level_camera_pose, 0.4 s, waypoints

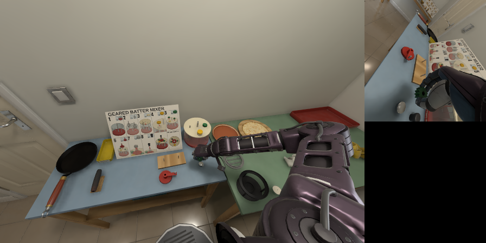R 92 592 329, 5 98 20, -97 0 24, 19, tips 13 22 105, 20 54 106, 5 54 105, -8 34 49, -18 33 45. Base. Head -21 44. Camera 706, 0 70 72, 100 0 0
R523648332505598520403500524019t500500500i500500500m500500500r500500500l500500500 B500500500 E500500

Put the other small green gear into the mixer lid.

R518636357507598519407500536005t500510497i499494498m500494498r500501499l500501499 B499500500
